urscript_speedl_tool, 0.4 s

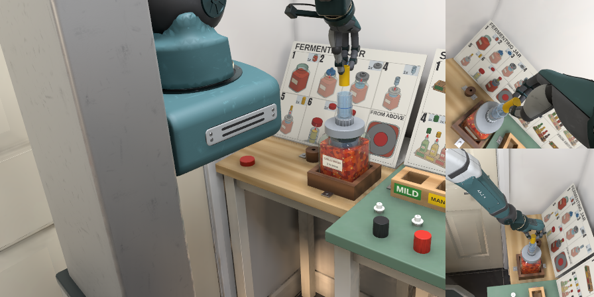R 244 332 1082, 2 100 3, 59 -3 80, 16, tips 15 30 124, 24 61 125, 6 61 125. Base. Camera 635, -4 43 90, 99 10 0

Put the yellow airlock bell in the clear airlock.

speedl(in_tool([-0.001, -0.003, 0.041, -0.06, -0.01, 0.00]), a=5)
rq_move(251)
set_thumb([0.000, 0.000, 0.000])
set_index([0.000, 0.000, 0.000])
set_middle([0.000, 0.000, 0.000])
set_base([0.000, 0.000, 0.000])
